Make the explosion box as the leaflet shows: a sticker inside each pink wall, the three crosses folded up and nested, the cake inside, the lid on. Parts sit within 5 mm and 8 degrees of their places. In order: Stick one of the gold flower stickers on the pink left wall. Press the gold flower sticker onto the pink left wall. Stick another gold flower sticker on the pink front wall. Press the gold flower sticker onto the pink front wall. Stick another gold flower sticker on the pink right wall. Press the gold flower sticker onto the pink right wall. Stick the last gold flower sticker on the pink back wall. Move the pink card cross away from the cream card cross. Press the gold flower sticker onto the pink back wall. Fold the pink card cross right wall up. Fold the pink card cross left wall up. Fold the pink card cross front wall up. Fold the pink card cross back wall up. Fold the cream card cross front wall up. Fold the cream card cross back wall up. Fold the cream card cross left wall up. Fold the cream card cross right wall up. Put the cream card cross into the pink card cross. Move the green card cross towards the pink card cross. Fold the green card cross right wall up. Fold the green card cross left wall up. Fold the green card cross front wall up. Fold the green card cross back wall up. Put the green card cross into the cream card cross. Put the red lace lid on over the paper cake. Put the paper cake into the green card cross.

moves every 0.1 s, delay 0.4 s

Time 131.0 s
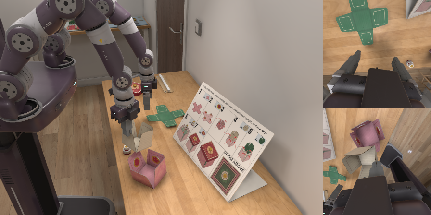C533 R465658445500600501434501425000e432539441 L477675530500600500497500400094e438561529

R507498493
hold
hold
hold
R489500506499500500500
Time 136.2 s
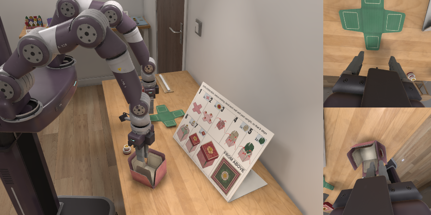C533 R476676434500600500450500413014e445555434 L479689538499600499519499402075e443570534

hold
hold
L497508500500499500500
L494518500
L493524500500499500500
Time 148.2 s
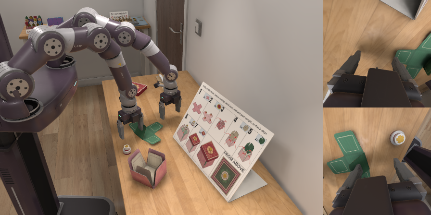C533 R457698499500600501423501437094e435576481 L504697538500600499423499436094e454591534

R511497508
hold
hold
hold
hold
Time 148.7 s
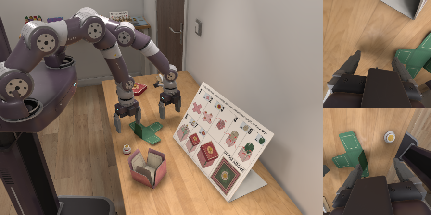C533 R457689499500600501423500437094e433568479 L504697538500600499423499436094e454592534

hold
hold
hold
hold
R501515500 L500504500501500500500
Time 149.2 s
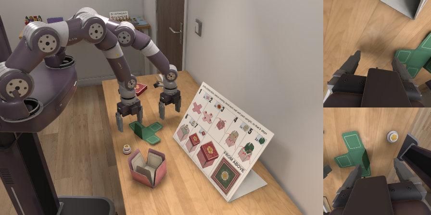C533 R458689500500600500423500437094e433568479 L504697538500600499423499436094e454591534

R502532501499499499500 L501510501
R499540499 L501515501
R496538497 L499516500
R494528496 L497515498
R495517496 L496512496
R497509498 L496507497
R498505499 L497502498
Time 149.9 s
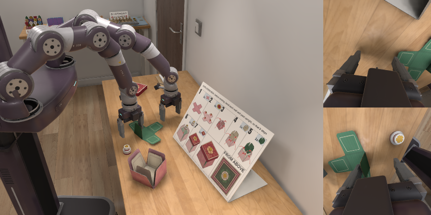C533 R458699500500600499423499436094e435578482 L505701539499600500423500436094e455596534

L496500497
R499502499 L494499496
L495496496
L495493496
L494489495
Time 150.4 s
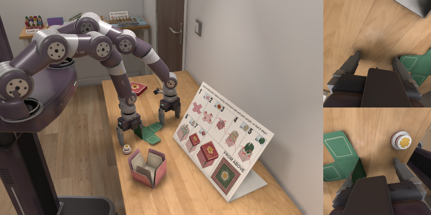C533 R457708499501600500423500436094e436585482 L504707538500600500423500436094e455600534

L492485494
L489482492
L486481489
L482482486
L479485484
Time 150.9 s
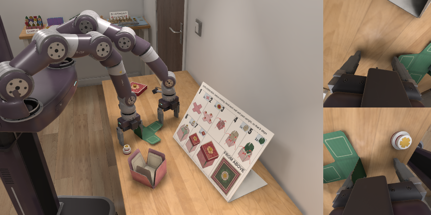C533 R457708499501600500423501436093e436585482 L502704537500600500423501436092e455596533

L477490482
L477495481
L479505483
L482513485500500500500
L486516489
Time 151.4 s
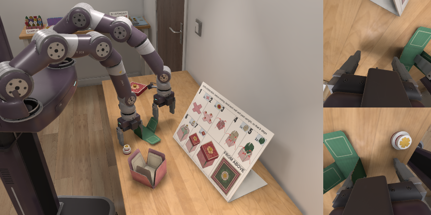C533 R457708499501600500423501436093e436585482 L495695531500600500423500436094e451584530

R498498499 L490514492
R498480499 L493513495
R499462499 L494511495
R499467499 L494512495
L494512496
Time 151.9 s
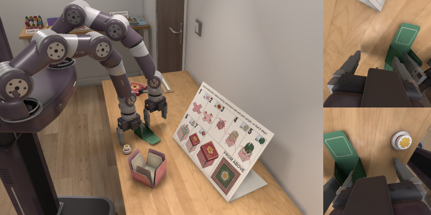C533 R457708499501600500423501436093e436585482 L486699523500600501423501436094e449583525

L498508498
R500499500
hold
R499499499
hold
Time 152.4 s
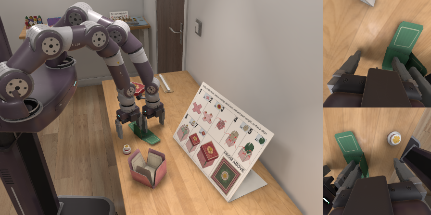C533 R457697499501600500423500436094e434575481 L483705521500600500423500436094e449588523

hold
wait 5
R499491499 L504484503
R498483499 L508468507
R498478499 L513467511
R498477499 L515478513
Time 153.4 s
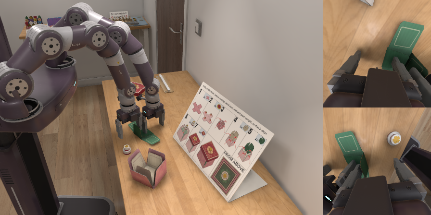C533 R457697499500600500423500436094e434576481 L483706521499600500423499437094e449588523

R499476500 L517483514
R500478499 L517482513
R502482497500495500500 L512476509
R505486494500489500500 L506470507500498500500
R511492490500478500500 L497471513500490500500
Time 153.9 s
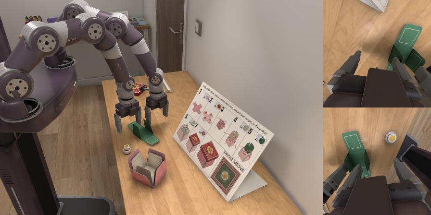C533 R456688499501600500423500436094e432569479 L489694526500600500423500436094e449580526

R518497486500468501500 L488478521501479500500
R522499486500462501500 L477488529501467500500
R524499488500460500500 L467496534500458501500
R525499492500459500500 L457499532500454501500e480487520
R526499496500459500500 L449499526500453500500
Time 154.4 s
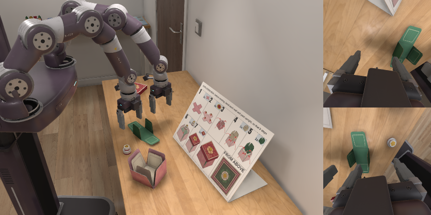C533 R460681496501600500440500420094e432562476 L492682533500600500429500429094e448573530

R526499500501460500500 L443499515500453500500
R526499503501460499500 L440499505500453501500
R524500506500461499500 L439500495500454501500
R522503508500464499500 L443503491500458501500
R515516507500475500500 L460519492500470501500
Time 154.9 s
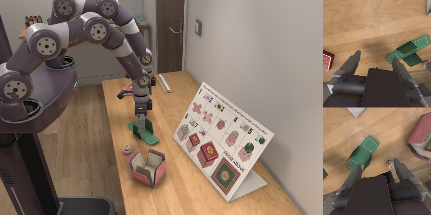C533 R474681492500600500508500400094e438566471 L472680548501600500498500400094e438564539

R508531503500487500500 L480535497500484501500
R503535501500495499500 L494540500
R501528500 L500533501
R499515500501500499500 L500519500
R498505499 L498507499
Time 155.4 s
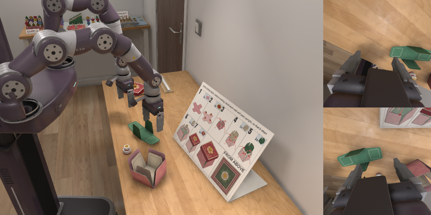C533 R484688496499600500562500422094e444579472 L447688546500600500562500422094e431563541

L498500499
hold
hold
hold
R497515498e501501500 L495511494500499500500e499512495
